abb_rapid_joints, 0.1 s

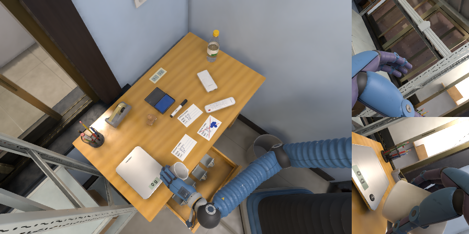R joints 20 12 -26 102 -48 -90 41, 739 -289 853, 17 -60 -78, 75 -43 50, 78, tips 14 -4 145, 23 92 142, 6 88 142, -11 86 137. L joints 18 15 -15 119 33 -34 91, 722 57 1137, 36 -92 17, -93 -36 4, 116, tips 15 27 139, 23 -111 142, 6 -111 142, -11 -111 137. Torso joints 439. Camera 698 -185 1788, 1 -38 -92, -100 8 -4
T_ROB_R: MoveAbsJ [20.4,12.5,-25.6,102.3,-48.3,-90.1,40.6], vmax, fine, tool0;
T_ROB_R: g_MoveTo 78.5;
T_ROB_R: Set_thumb [14.1,-3.5,145.2];
T_ROB_R: Set_index [23.4,91.6,142.3];
T_ROB_R: Set_middle [6.0,88.3,142.3];
T_ROB_R: Set_ring [-10.5,85.9,137.5];
T_ROB_L: MoveAbsJ [17.7,14.5,-14.6,119.1,32.7,-34.0,90.8], vmax, fine, tool0;
T_ROB_L: g_MoveTo 116.2;
T_ROB_L: Set_thumb [15.1,26.8,138.8];
T_ROB_L: Set_index [23.1,-110.9,142.2];
T_ROB_L: Set_middle [6.0,-110.8,142.1];
T_ROB_L: Set_ring [-10.6,-111.5,137.5];
Set_torso [439.2];

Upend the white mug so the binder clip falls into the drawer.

T_ROB_R: MoveAbsJ [18.4,13.2,-29.6,104.1,-51.7,-87.9,51.4], vmax, fine, tool0;
T_ROB_R: g_MoveTo 63.3;
T_ROB_R: Set_thumb [14.7,31.4,147.6];
T_ROB_R: Set_index [21.0,65.6,139.0];
T_ROB_R: Set_middle [6.2,74.0,139.3];
T_ROB_R: Set_ring [-10.4,78.0,136.5];
